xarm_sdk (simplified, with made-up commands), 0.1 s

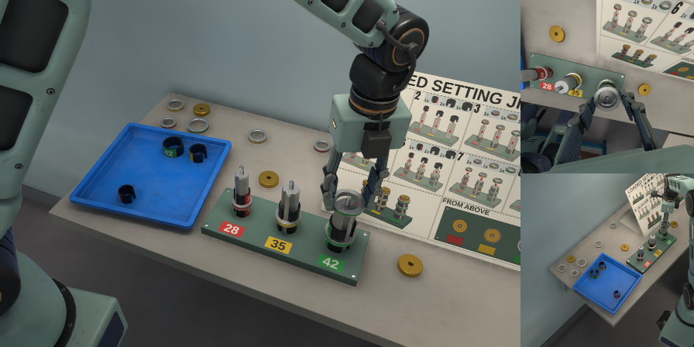R 359 -387 149, 0 -1 -100, 33 -94 1, 55. Base. Camera -133 -333 653, 70 14 -70, 22 -98 2
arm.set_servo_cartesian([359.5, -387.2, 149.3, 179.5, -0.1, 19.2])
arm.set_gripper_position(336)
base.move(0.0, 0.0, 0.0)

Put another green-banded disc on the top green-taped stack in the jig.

arm.set_servo_cartesian([359.5, -387.2, 142.3, 179.5, -0.1, 19.2])
arm.set_gripper_position(279)
base.move(0.1, 0.0, 0.0)
